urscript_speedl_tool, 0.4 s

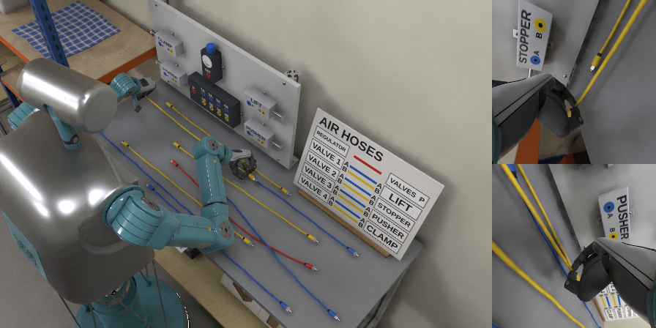R 11 1304 1028, 38 88 -28, 70 -7 71, 0, tips 18 37 106, 19 54 108, 6 45 63. L -406 1306 1438, -29 88 37, -69 7 -72, 0, tips 17 -37 106, 19 -54 108, 6 -45 63. Base. Camera 1337, 0 77 64, 100 0 0

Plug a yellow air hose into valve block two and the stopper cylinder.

speedl(in_tool([-0.007, -0.008, -0.011, -0.01, 0.00, -0.02]), a=5) # right
rq_move(255) # right
set_thumb([0.000, 0.000, 0.000]) # right
set_index([0.000, 0.000, 0.000]) # right
set_middle([0.000, 0.000, 0.000]) # right
speedl(in_tool([-0.007, 0.006, -0.010, 0.01, 0.00, 0.02]), a=5) # left
rq_move(255) # left
set_thumb([0.000, 0.000, 0.000]) # left
set_index([0.000, 0.000, 0.000]) # left
set_middle([0.000, 0.000, 0.000]) # left
set_base([0.000, 0.000, 0.000])
